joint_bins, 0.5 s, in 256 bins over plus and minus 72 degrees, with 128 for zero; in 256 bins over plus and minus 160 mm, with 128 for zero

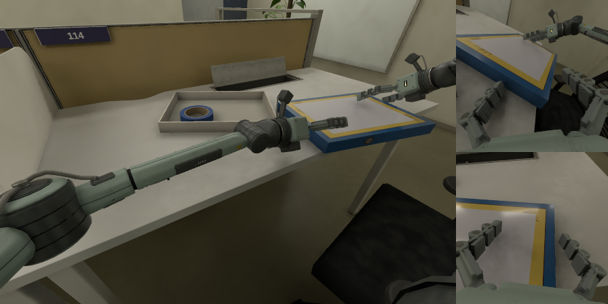R joints 86 91 -89 46 -49 52 -41, 508 -839 40, 78 -7 -62, -24 -95 -19, 116. L joints 72 -18 -88 70 -110 13 37, 437 -488 54, 5 -98 -20, -81 -16 57, 116. Torso joints 194. Camera 144 -42 319, 71 -39 -59, -48 -88 0

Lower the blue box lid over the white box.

127 132 128 138 125 124 134 255 129 124 126 122 132 126 126 255 128
